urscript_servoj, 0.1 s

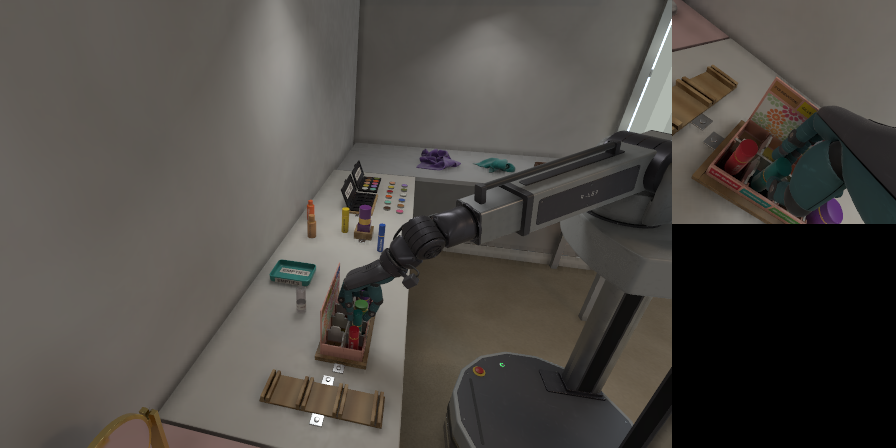R joints -28 78 79 -22 -44 43, 649 285 858, 3 8 -100, 100 -4 2, 19, tips 15 29 121, 24 63 123, 7 64 123, -8 30 74, -18 31 66. Torso joints 670. Base. Camera 602 887 1391, 15 -88 -46, -98 -18 2
servoj([-0.4901, 1.3600, 0.079, -0.3798, -0.7678, 0.7487])
rq_move(203)
set_thumb([0.015, 0.029, 0.121])
set_index([0.024, 0.063, 0.123])
set_middle([0.007, 0.064, 0.123])
set_ring([-0.008, 0.030, 0.074])
set_little([-0.018, 0.031, 0.066])
set_torso([0.670])
set_base([0.000, 0.000, 0.0000])

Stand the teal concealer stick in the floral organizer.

rq_move(195)
set_thumb([0.015, 0.027, 0.121])
set_index([0.024, 0.064, 0.123])
set_middle([0.007, 0.066, 0.123])
set_ring([-0.008, 0.031, 0.074])
set_base([0.000, 0.000, -0.0001])
